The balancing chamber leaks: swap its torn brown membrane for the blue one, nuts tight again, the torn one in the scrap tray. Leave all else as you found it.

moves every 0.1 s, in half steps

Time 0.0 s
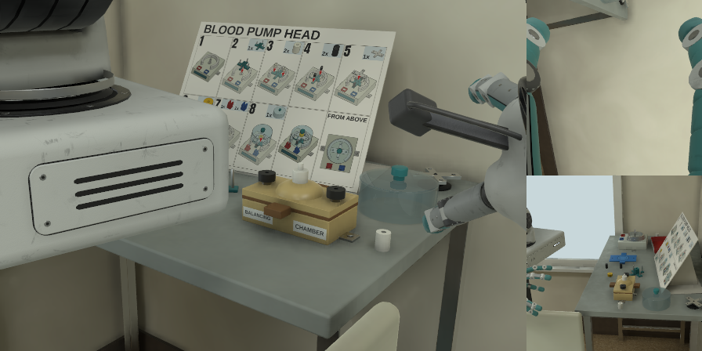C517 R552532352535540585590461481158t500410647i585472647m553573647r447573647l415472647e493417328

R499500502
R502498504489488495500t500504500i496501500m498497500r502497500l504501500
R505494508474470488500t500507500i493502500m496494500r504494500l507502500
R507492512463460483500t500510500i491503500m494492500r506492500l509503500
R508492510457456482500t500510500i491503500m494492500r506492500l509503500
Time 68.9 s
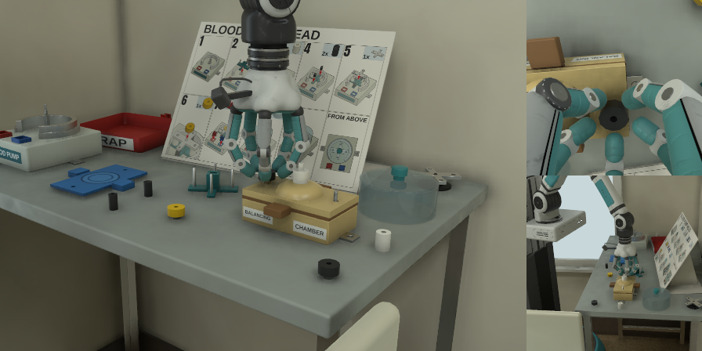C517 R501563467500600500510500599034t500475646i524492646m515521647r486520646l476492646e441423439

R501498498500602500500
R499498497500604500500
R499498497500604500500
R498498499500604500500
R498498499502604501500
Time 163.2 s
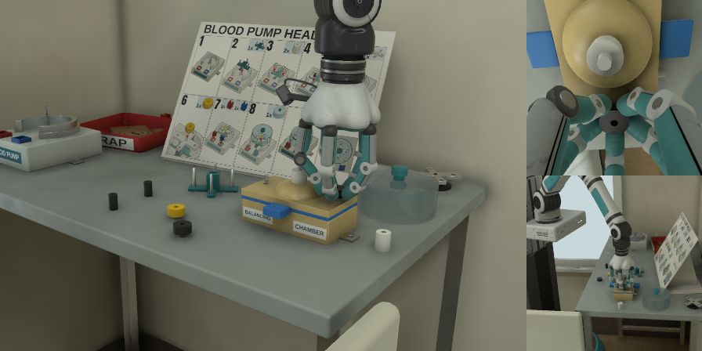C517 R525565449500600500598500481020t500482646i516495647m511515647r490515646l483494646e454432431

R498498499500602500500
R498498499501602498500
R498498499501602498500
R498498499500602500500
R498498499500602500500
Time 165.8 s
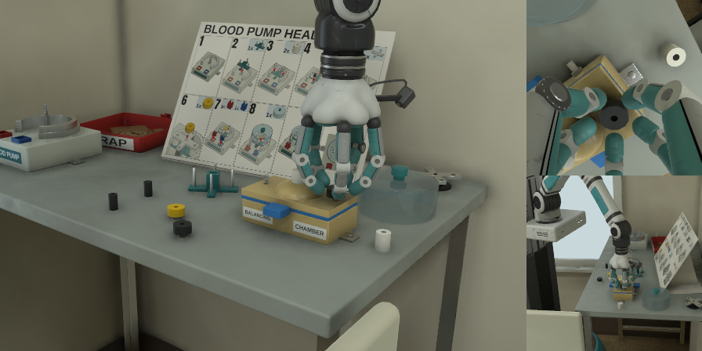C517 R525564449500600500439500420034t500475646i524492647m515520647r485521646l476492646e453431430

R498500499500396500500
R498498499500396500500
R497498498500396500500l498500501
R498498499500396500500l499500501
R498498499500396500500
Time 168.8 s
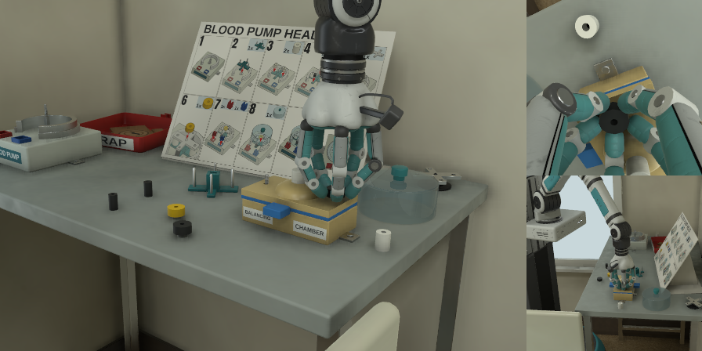C517 R525565449500600500408500539024t500480647i518494647m512516647r489516647l482494647e454432431

Rt500501500i498501500m499499500r500499500l501500500
R498500499500506500500t500508496i488504493m493490493r507490494l512503493
R498500499500544500500t500515491i478507485m486481485r513482486l523507485
R498500499500584500500t500521487i471510478m482475479r517476479l529509478
R498498499501600498500i472510479m483476480r516477480l528509479
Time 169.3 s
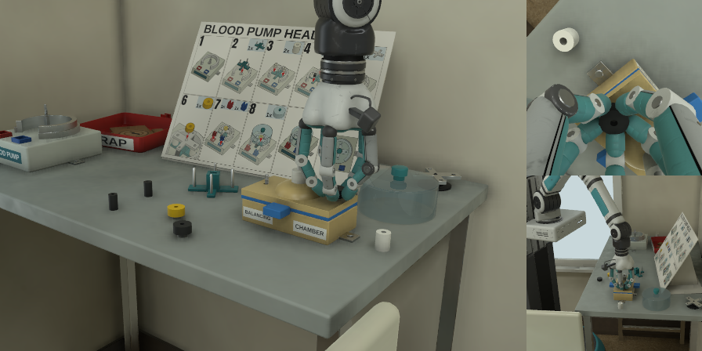C517 R525565449500600500432500573020t500482646i516494646m510514646r491515646l483495646e454432431

R498498499501604498500t500519488i473510480m484477481r515477481l528508480
R498498499500606500500r514476482
R498496499500606500500i474512480m483478481l528506480
R498496499500604500500
R498498499500604500500
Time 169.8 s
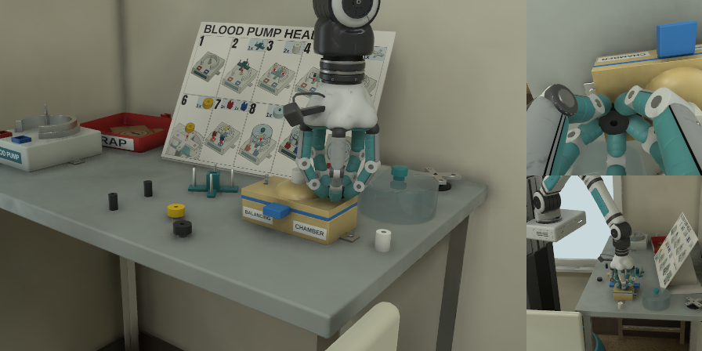C517 R525565449500600499524500597019t500482646i516493646m511514646r491515646l483496646e454432431

R498496499500604500500i474513480r512475481l529505480
R498496499501604498500
R499498497501606498500
R499498497502606501500
R498496499502604501500
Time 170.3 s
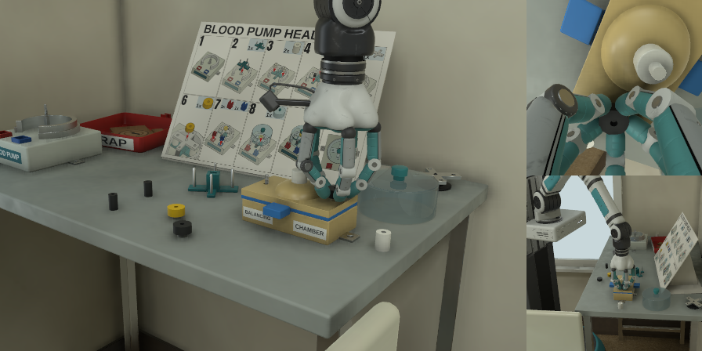C517 R525565449500600500595500533020t500482646i516494646m510514646r491515646l483495646e454432431

R498498499500604500500
R498498499500606500500
R498498499500606500500i474513480r512475481
R498498499500604500500
R497498498501604498500
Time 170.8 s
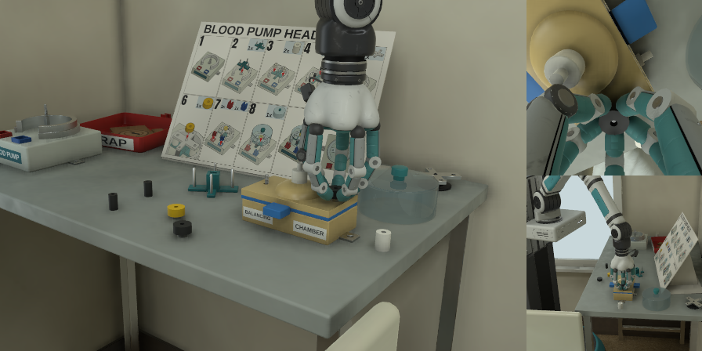C517 R526565449499600500579500439020t500482646i516495646m509515646r489514646l483494646e454432431

R497498498501606498500
R498498499500606500500i473510480m486476481l527509480
R498496499500604500500i473507481m488474482r516478482l526513481
R498496499500604500500m490474482r517479482l526515480
R498496499500604500500
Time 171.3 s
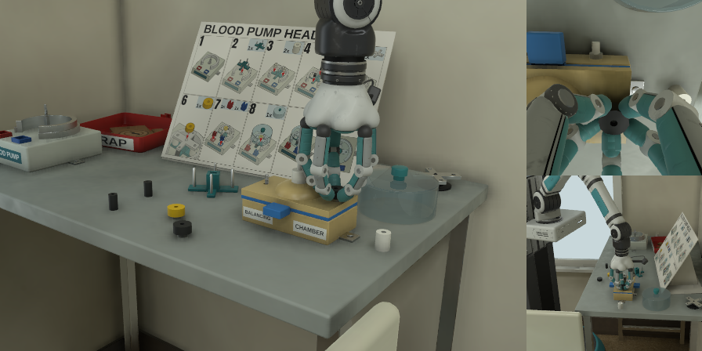C517 R526565449499600500491500400019t500482645i517497646m507516646r488512645l484492646e454432431

R498496499501604498500i472506481m490473482r517479482l525515480
R498498499501606498500
R498498499500606500500
R498498499500604500500t500517490i474505482m488477483r515480484l524512482
R498498499500572500500t500508496i487503493m495488493r507490494l511506493
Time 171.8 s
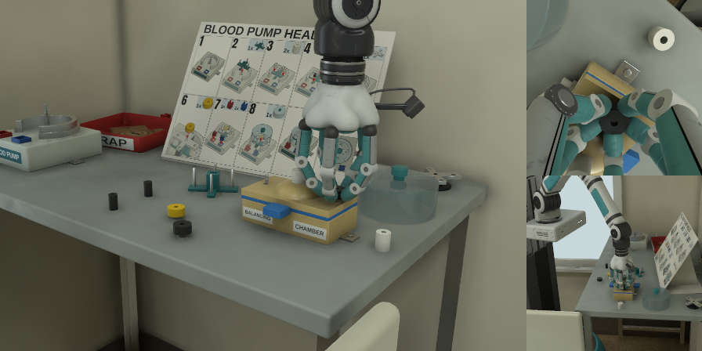C517 R525565449500600500417500444019t500482645i517496646m508516646r489513645l484493646e454432431

R498498499500530500500t500499500i500501500m499500500r500499500l500499500
Ri500501500m500501500r499500500
R498498499i500500499l499500500
Rt500500499i500500499m500500499r500500499
Rt500499499i501500499m501501499r499501499l499500499
Rt500496499i503499499m502503499r498503499l497499499
Ri503499500
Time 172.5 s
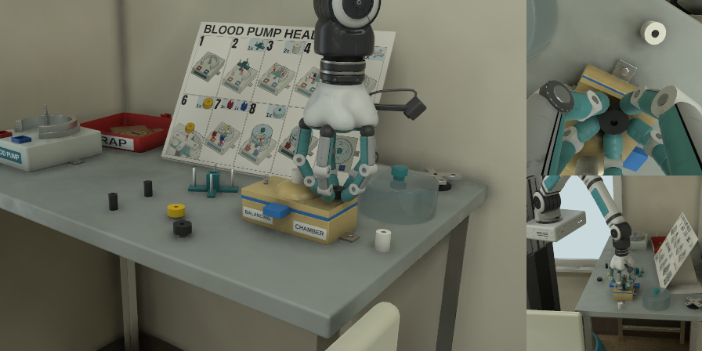C517 R525565449500600500410500456026t500478645i520495646m510518646r487516645l481492646e454432431

Rt500498500i503499500m502502500r498502500l497499500
R498494499500490500500t500500501i503498501m503501501r499502501l497500501
R498488499500474500500t500500501r500502501
R498488499500444500500t500499501m502500501r500502501l498501501
R498494499500416500500
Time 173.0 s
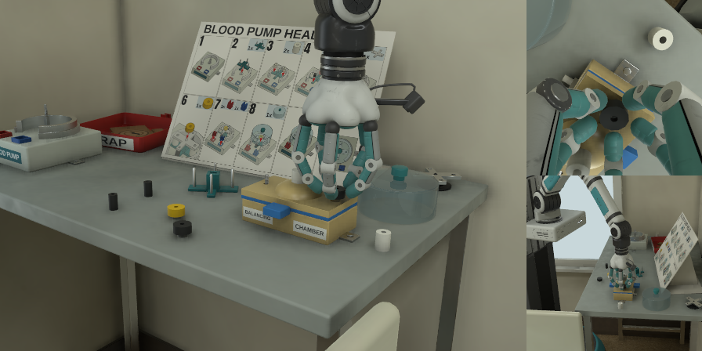C517 R525564449500600500422500437032t500476646i524493647m513520646r486519646l477492646e453431431

R498498499500400500500i500499500m501500500
R498498499500396500500
R498498499500396500500
R498500499500396500500
R498500499500396500500
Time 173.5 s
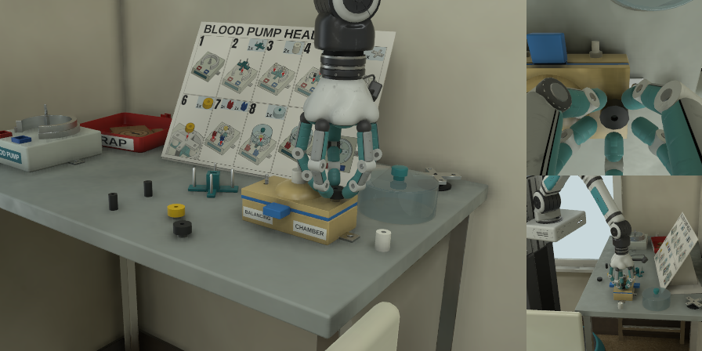C517 R525564449500600500498500400033t500475646i524492647m514520646r486519646l477492647e453431431

R498498499500396500500
R498496499500396500500
R498498499500396500500
R498498499500396500500
R498498499500396500500
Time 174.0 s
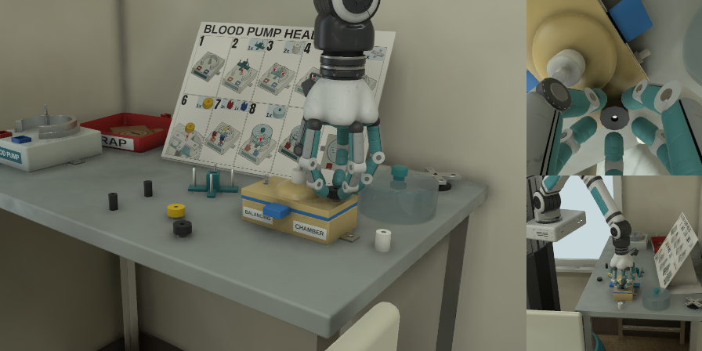C517 R525564449500600500583500444033t500475646i524492647m514520646r486519646l477492647e453431430

R499498497500396500500
R499498497499396502500
R498498499500396500500
R499498502500396500500
R498498499498396499500
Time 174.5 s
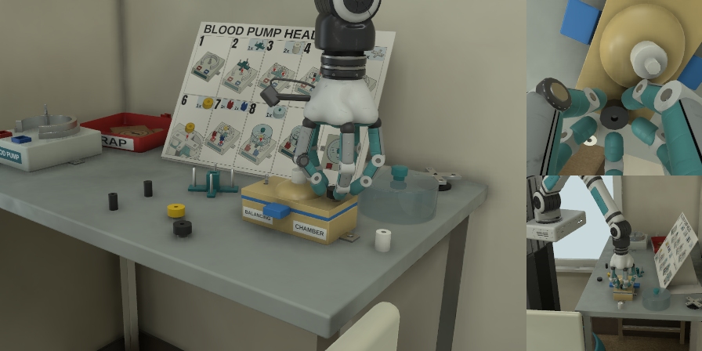C517 R525564449500600500588500547033t500475646i524492647m514520646r486520646l477492647e453431430

R498500499498396499500
R498500499500396500500
R498498499500396500500
R498498499500396500500
R498498499500396500500
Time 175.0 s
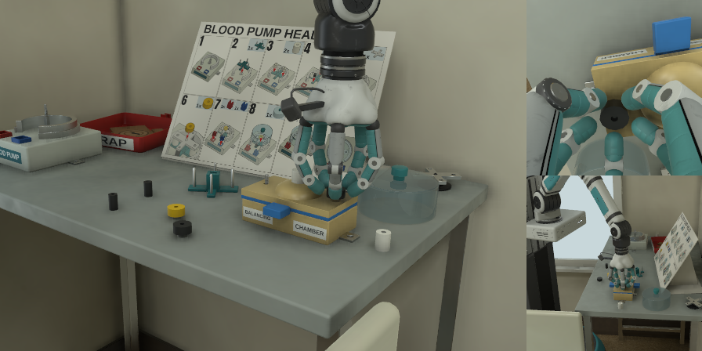C517 R525564449500600500509500600033t500475646i523492647m514520646r486520646l477492647e453431431

R498498499500396500500
R498498499500396500500
R498498499500396500500
R498498499500396500500
R498502499498416499500
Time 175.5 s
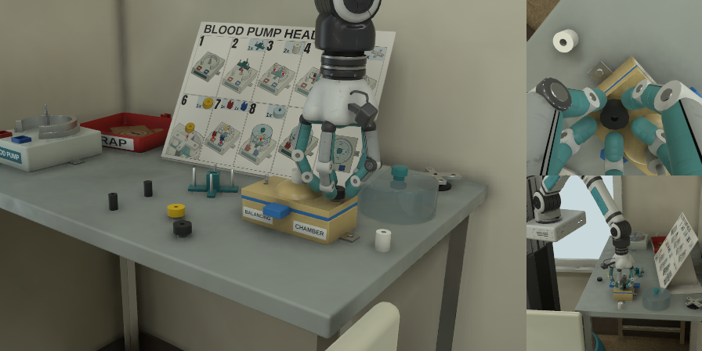C517 R525564449500600500422500562033t500475646i523492647m514520646r486520646l477492647e453431430

R498508499501444498500l501501500
R498508499500470500500t500503500i496501500m498497500r502497500l504502500
Rt500504500m498496500r503497500l505502500
Rt500504500i495502500m498496500r503496500l505502500
R498498499501500498500t500504500i495502500m497496500r503496500l505502500
